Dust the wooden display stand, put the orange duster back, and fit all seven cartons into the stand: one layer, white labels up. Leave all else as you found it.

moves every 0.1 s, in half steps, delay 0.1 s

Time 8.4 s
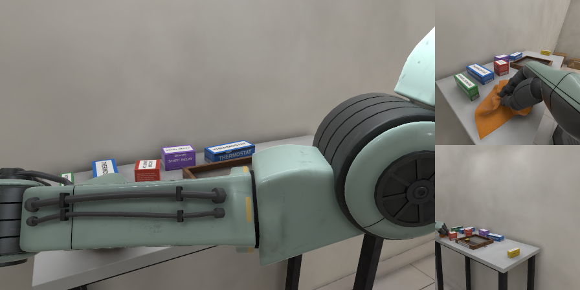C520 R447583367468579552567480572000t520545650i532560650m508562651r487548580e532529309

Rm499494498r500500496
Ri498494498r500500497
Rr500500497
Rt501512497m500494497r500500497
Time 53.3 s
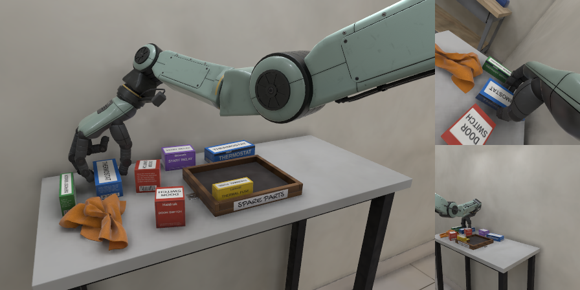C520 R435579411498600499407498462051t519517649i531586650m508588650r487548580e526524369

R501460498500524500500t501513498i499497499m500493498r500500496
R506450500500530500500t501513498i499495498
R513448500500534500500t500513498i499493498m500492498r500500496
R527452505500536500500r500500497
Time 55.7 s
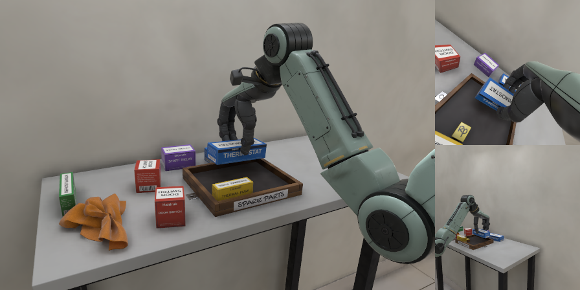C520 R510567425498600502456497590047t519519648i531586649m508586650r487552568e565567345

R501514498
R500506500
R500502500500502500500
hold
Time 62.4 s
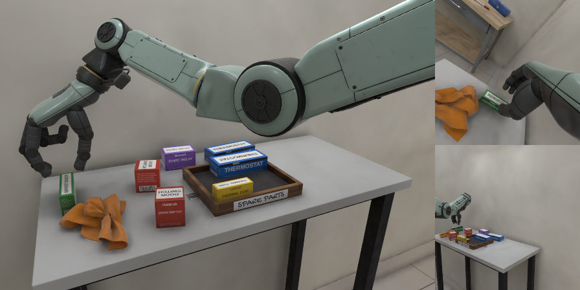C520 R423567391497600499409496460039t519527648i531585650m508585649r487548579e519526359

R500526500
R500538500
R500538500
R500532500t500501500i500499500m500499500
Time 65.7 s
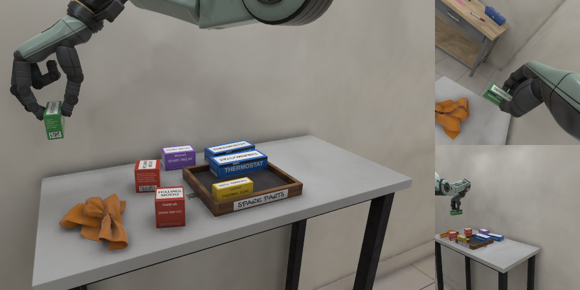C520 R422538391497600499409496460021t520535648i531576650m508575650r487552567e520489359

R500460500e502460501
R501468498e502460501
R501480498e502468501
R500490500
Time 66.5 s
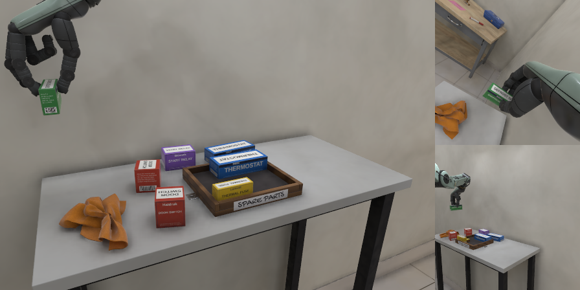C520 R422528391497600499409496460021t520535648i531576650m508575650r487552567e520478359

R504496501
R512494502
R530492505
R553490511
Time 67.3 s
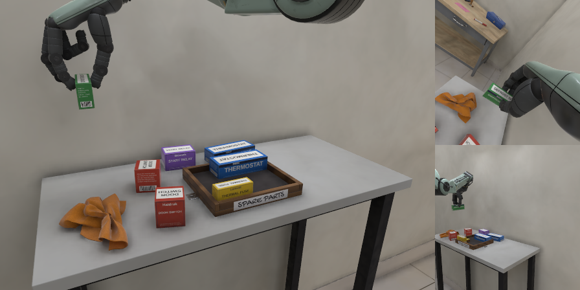C520 R439526394496600499409496459021t520535648i531576650m508575650r487552567e531491358

R601516520
R598522520498498499500
R598526520
R600528521
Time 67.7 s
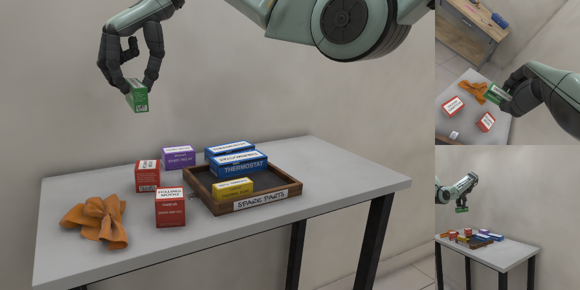C520 R462529399496600499409496459021t520535648i531576650m508575650r487552567e545502357

R598528520
R598528520
R599528519
R599530519
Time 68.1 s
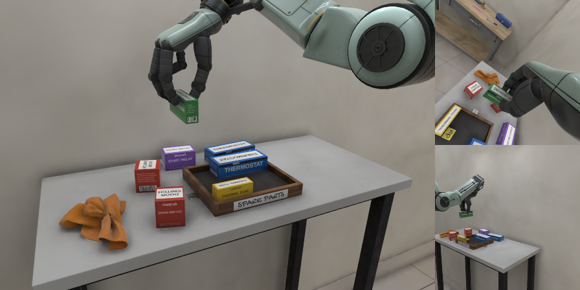C520 R484535403496600499409496458021t520535648i531576650m508575650r487552567e558510355

R597532522498498499500
R593536521
R587544518500498497500
R584550516
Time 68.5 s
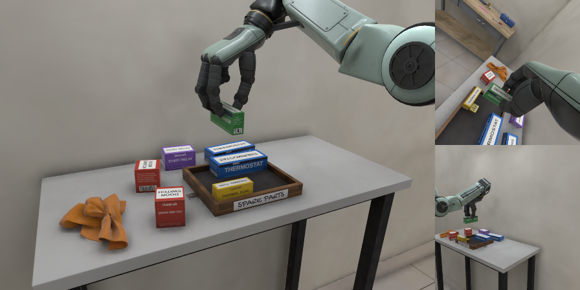C520 R505543408495600498410495458021t520535648i531575650m508575650r487552567e569514353

R582552517
R578552516
R569550514
R556544511
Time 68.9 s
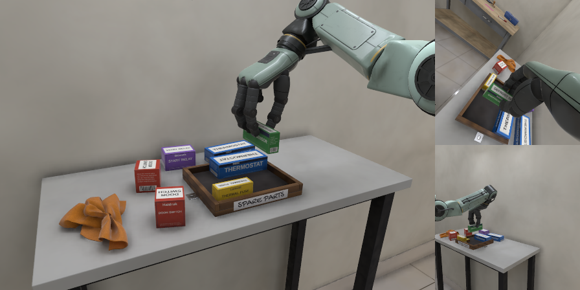C520 R523554411496600498410496457021t520535648i531576650m508575650r487552567e577517350

R535536506
R514528502
R503520500
R500512500
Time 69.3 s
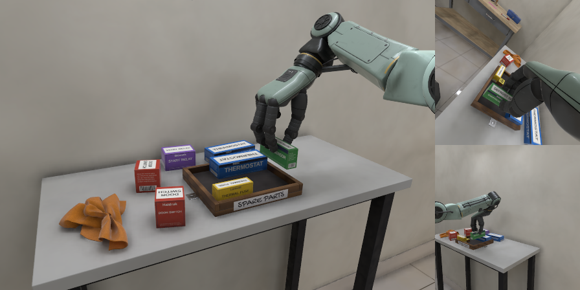C520 R532563413496600498410496457021t520535648i531575650m508575650r487552567e581518349

R500506500
hold
hold
R500502500500498500500
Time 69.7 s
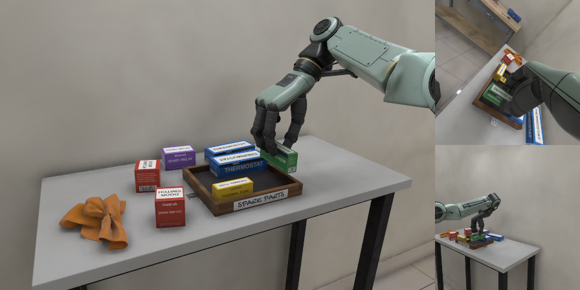C520 R532564413497600498410496457021t520535648i531575650m508575650r487552567e581518349

R500508500
R500516500498498499500
R500522503
R499524504
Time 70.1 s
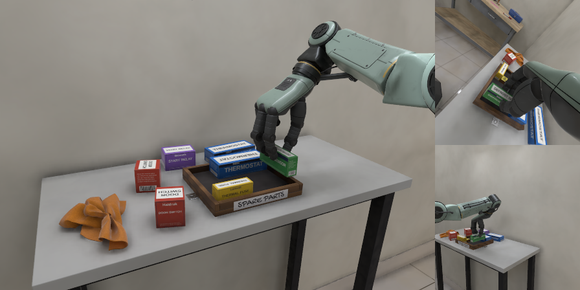C520 R532567413497600498410496456021t520535648i531575650m508575650r487552567e580518350

R497524503
R500520500
R503518500
R504516501
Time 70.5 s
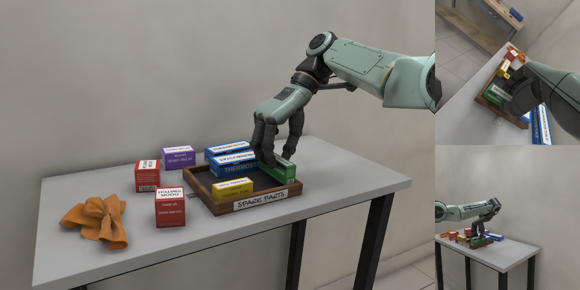C520 R532572413497600498410496456021t520535648i531575650m508575650r487552567e580518350

R504512501
R503508500
R502506501
R502504501i499494498m500496499
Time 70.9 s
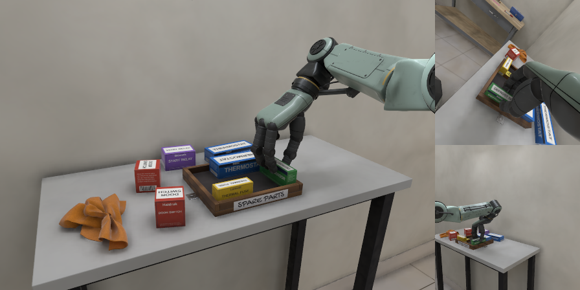C520 R533575414497600498410496456021t520535648i531575650m508575649r487552567e581518350

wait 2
R500502500t500505499i499497499m500498499
Rt500499500i500500501m500499500
Ri500501500m500501500
Rt500499500
Rt500499500i500501500m500501500
Rt500499500i500501500m500501500
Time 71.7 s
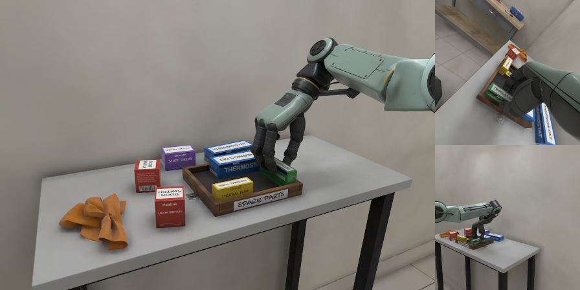C520 R533575414497600498410496456024t520534648i531577650m508577650r487552567e581518350

Rt500496500i500504500m500504500
hold
Rt500498500i500504500m500504500r500499502
Rr500499506
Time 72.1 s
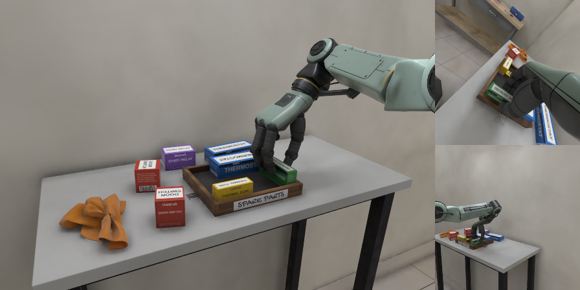C520 R533575414497600498410496456031t520530648i531581650m508581650r487552567e581518350

Rr500499507
Rr500499506
Rr500499506
Rr500498505
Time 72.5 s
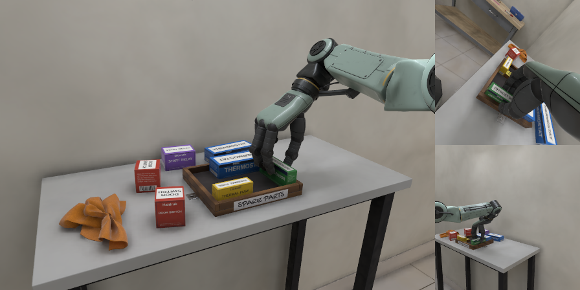C520 R533575414497600498410496456032t520531648i531582650m508582650r487550575e581518350

hold
R500498500r500499502
R500496500500504500500
R500488500502510501500
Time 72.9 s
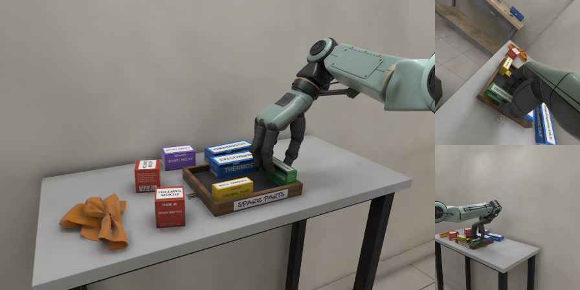C520 R533575414497600498410496456032t520531648i531582650m508582650r487548579e581518350

R500476500502518501500
R496464502499528502500t500496501i500504500m500504500
R489454504499534502500t500492501i500507500m500507500
R481452507500536503500t500489500i500510500m500510500
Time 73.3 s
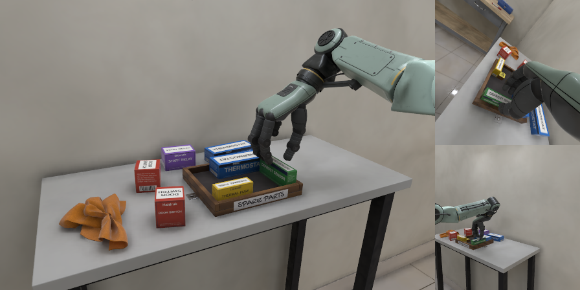C520 R532569414496600498404496472036t520529649i531584650m508584650r487548580e582520346

R473454511500536503500t500489500i500511500m500511500
R464466514500536503500t500490500i500509500m500509500
R453480518500536503500m500506500
R446492520500536503500
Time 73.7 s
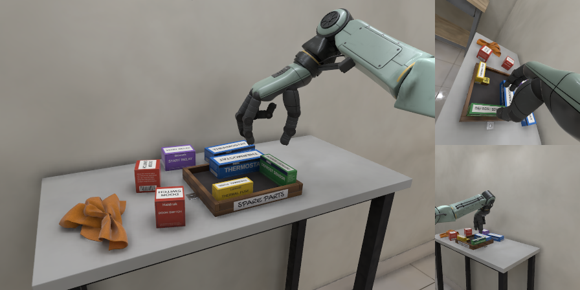C520 R525560417494600500400494501061t519516649i531597650m508597650r487548580e582522341

R444498523500536503500
R441500523502536504500
R442500522503536503500
R442502522503536503500
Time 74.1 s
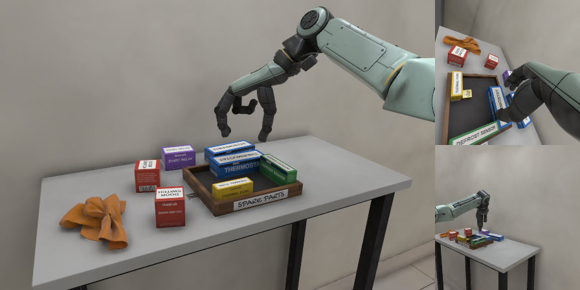C520 R512559422492600501404492528065t519514649i531598650m508598650r487548580e579522340

R442500522503536503500
R442500522503536503500
R441500523503536503500
R441500523503536503500
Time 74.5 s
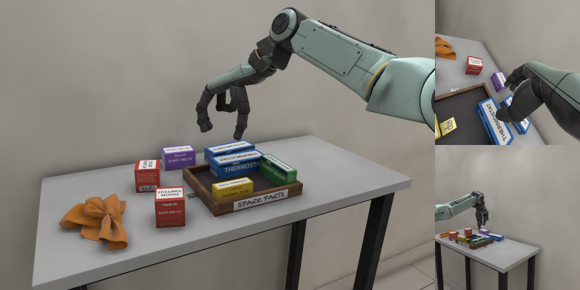C520 R499559427492600504416491554065t519514649i531598650m508598650r487548580e574521339

R441500523503536503500
R442502522504536501500
R442502522504536501500
R444506520504536501500
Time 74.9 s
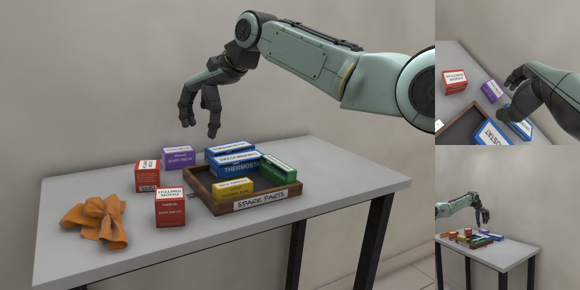C520 R486559433492599508435489575065t519514649i531598650m508598650r487548580e567519341

R449514520504538501500
R457524516504536501500
R467532511503532500500
R478532508503524500500
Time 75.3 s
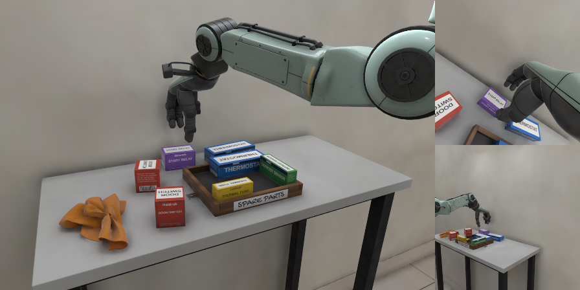C520 R476563437494599511458487590065t519514649i531598650m508598650r487548580e557515343

R489524504503514500500
R496516499
R499508502
hold
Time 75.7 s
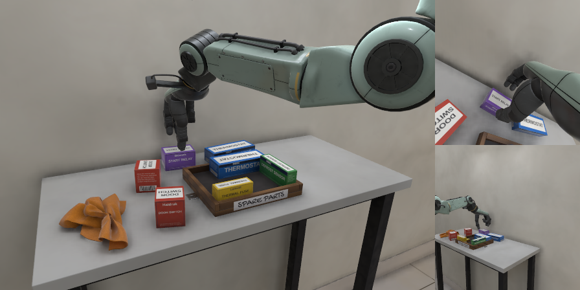C520 R473568438495599513467486593065t519514649i531598650m508598650r487548580e553513344

R502500501500502500500
R500500500
hold
hold
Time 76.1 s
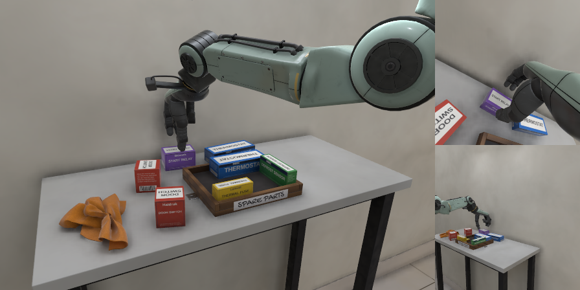C520 R473568438495599513468486594065t519514649i531598650m508598650r487548580e552513344

R500504500
R500512500
R499526502
R500538503
R500540503
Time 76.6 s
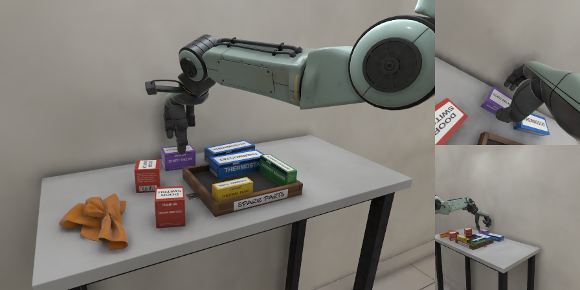C520 R473571438495599513468486594065t519514649i531598650m508598650r487548580e552512345

R499532502t500504500i500498500m500498500
R500520500t500507500i500495500m500495500
R501510498m500495500
Rt500505500i500495500m500495500
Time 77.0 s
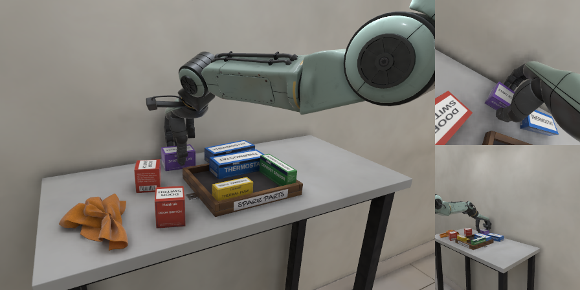C520 R473578438495599513468487594060t520517649i531596650m508596650r487548580e551512346

R500500500t500504500i500494500m500495500
Rt500504500i500494500m500495500
Rt500499500i500499500m500499500
Rt500504499i499498499m500499499r500500499
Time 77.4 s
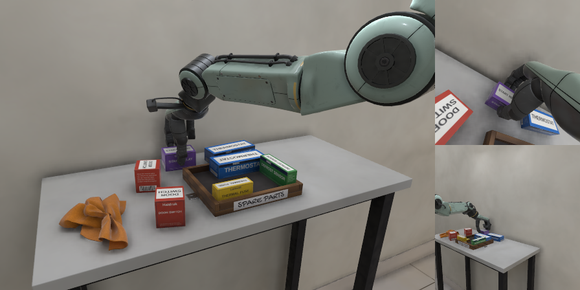C520 R473579438495599513468486594050t519521649i531590650m508591650r487548580e551512346

R501496498t501509498i499496499m500497499r500500497
R504488498t501513498i499495499m500495499r500500496
R510466498500498500500i500495499
R521450491i500493499m500494499r500500496
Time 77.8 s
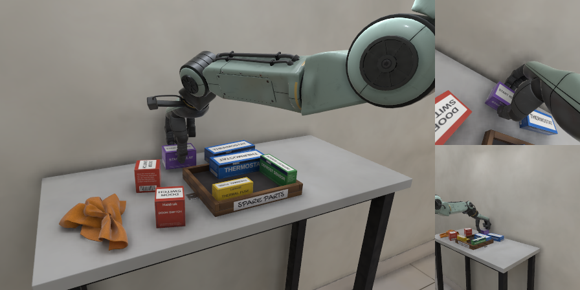C520 R474577438495599513468486594048t520522649i531590650m508590650r487548576e552512345

R537444481500496500500
R553450469r500500497
R564464455500496500500t500512498r500501497
R575478445500494500500
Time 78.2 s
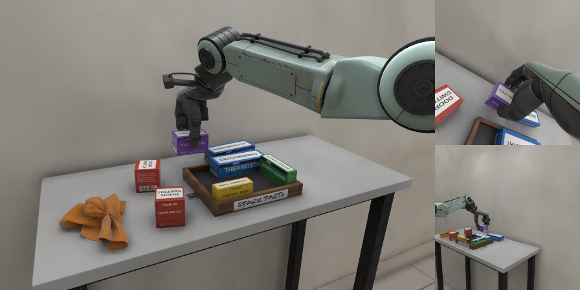C520 R483565433494599513465486593048t520522649i531589650m509590650r487548573e560518339

R580484442r500501497
R579486441498496499500
R577488440500494497500t501512498r500501498
R577490440
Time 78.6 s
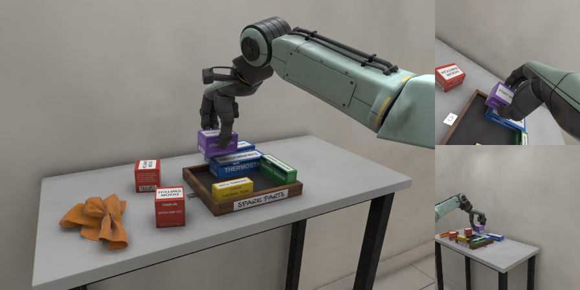C520 R500561420494599513462485591048t519522649i531589650m509590650r487549569e575525326

R574492440498496499500r500502498
R572494440498494499500
R562498448
R552502457498498499500
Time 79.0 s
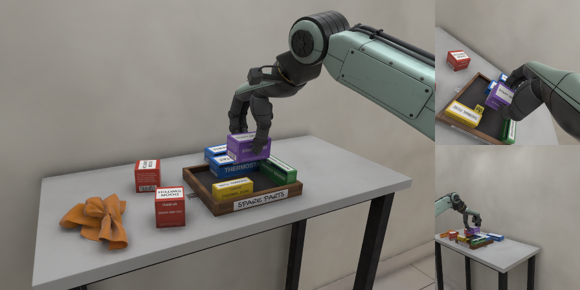C520 R517559407494599514458485590048t519522649i531589650m509590650r487552567e588528311

R532512475
R513518488
R504518495
R500512500
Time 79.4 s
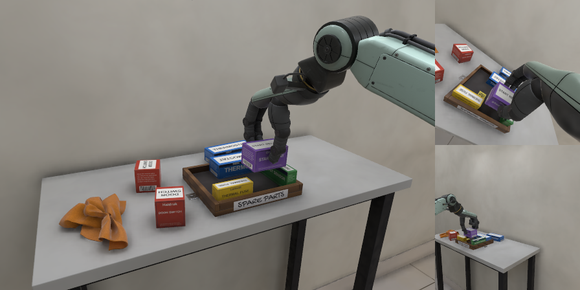C520 R523561401494599513458485589048t519522649i531589650m509590650r487552567e595528303

R500508500498500499500
hold
hold
hold
R499502502
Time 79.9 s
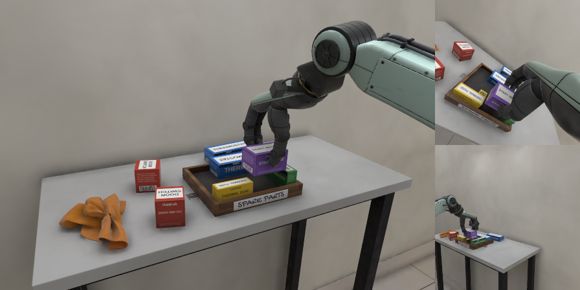C520 R523563401494599512458486590048t519522649i531589650m509590650r487552567e595528303

R499506502500500497500
R500510500
R503514500
R503520500t502512498
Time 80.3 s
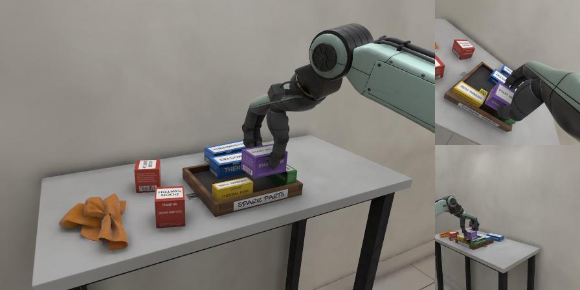C520 R523565402496599512457487590048t519522649i531589650m509590650r487552567e595528303

R502524501
R500526500
R501526498
R500522497
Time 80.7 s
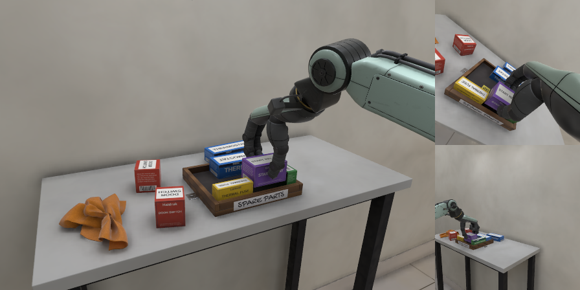C520 R523570402496599512457487590048t520522649i531589650m509590650r487552567e595528302

R501518496
R501516496
R501514496
R501510498
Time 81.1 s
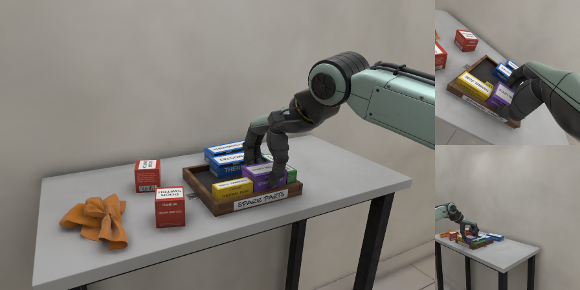C520 R523575401496599512457487590048t520523649i531589650m509590650r487552567e596528301

R501506498
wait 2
Rt501508499i499495500m499496499
Rt500503500i500498500m500498500
Rt500499500i500500499m500501500
Ri500501500
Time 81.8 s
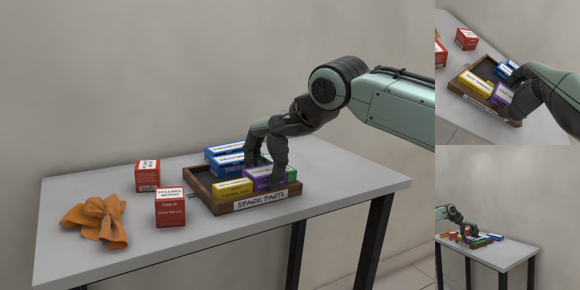C520 R523576401495599512457487590050t520522649i531591650m508591650r487552567e596528301

Rt500499500m500501500
R500500500t500499500i500501500
Rt500497500i500502500m500502500
Rt500495500i500505500m500505500r500499503
Ri500504500r500499506
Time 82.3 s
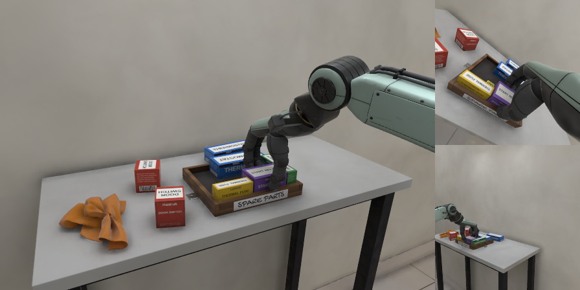C520 R523576401496599512457487590054t520520649i531593650m509593650r487552567e596528301

R500500500i500502500m500502500r500499507
Rr500499507
Rr500499506
Rr500498505
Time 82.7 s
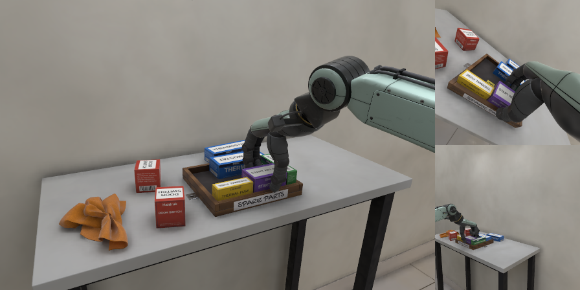C520 R523576401495599512457487590061t520516649i531596650m509596650r487550576e596528301

Rt499500500
hold
hold
R500496500
R500488500
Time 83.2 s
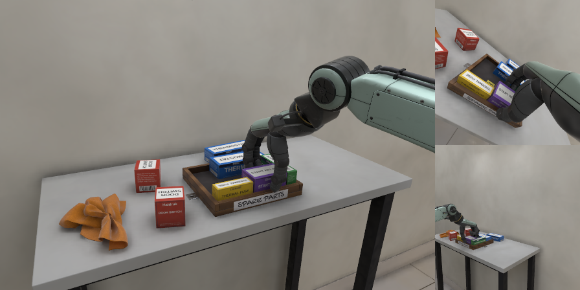C520 R523576401496599512457487590061t519516649i531596650m509596650r487548579e596528301

R500472500498498499500
R499454502
R496444507496498499500
R495446519494496498500t500498500i500501500m500501500
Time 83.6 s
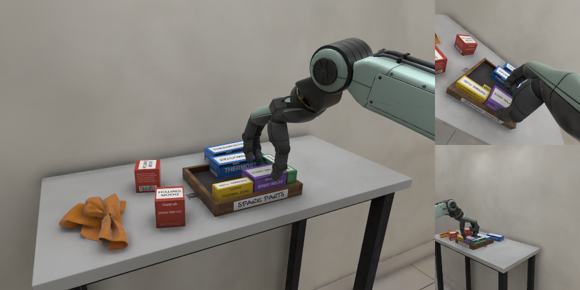C520 R523568401496599511456488589061t519516649i531596650m509596650r487548579e595528302

R487460544496496499500i500502500m500502500
R479480568496496499500
R473496587496496499500
R470504595496496499500
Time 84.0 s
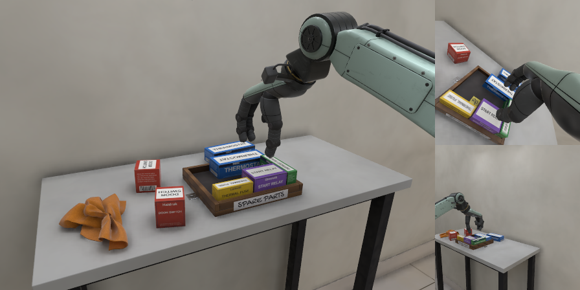C520 R520561412496600508453492588064t519515649i531598650m509598650r487548579e588528312

R470510598497496497500
R470514598498498499500
R471514593498498499500
R472516589498496499500
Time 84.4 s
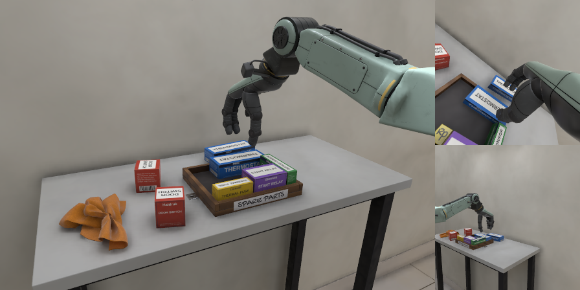C520 R513564434498600504451496587064t519515649i531598650m509598650r487548579e577524332

R475520579498496499500
R480520564
R486518541502500501500
R493514520502500501500
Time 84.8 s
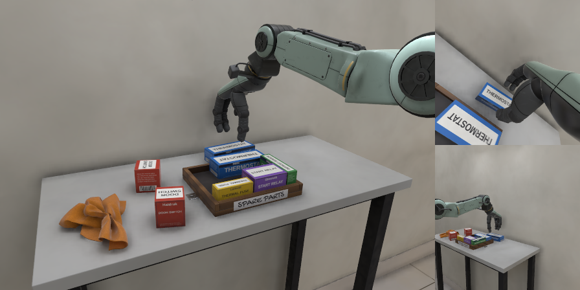C520 R508568450499600502449498586064t519515649i531598650m509598650r487548579e569516349

R498510506
hold
hold
hold
